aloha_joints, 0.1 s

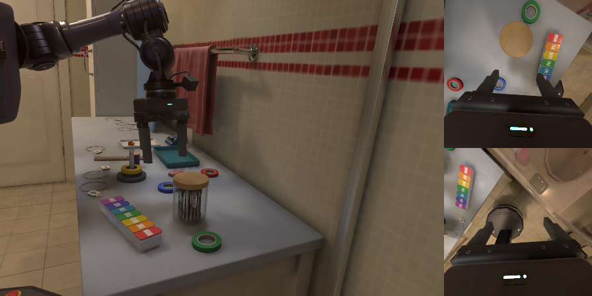R joints -19 145 38 116 -67 47 154, 418 -217 244, 0 0 -100, 0 -100 0, 110. L joints 118 33 -113 101 -70 15 131, 521 118 127, 16 -9 -98, -46 -89 0, 81. Torso joints 591. Base. Camera 791 -436 316, -24 93 -26, 96 27 8
[2.059, 0.577, -1.969, 1.765, -1.225, 0.260, 2.283, 0.74, -0.324, 2.523, 0.666, 2.028, -1.176, 0.818, 2.690, 1.00, 0.591, 0.000, 0.000, 0.000]

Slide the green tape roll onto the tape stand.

[2.021, 0.399, -1.967, 1.514, -1.233, 0.325, 2.219, 0.74, -0.324, 2.522, 0.665, 2.029, -1.176, 0.819, 2.690, 1.00, 0.591, 0.000, 0.000, 0.000]
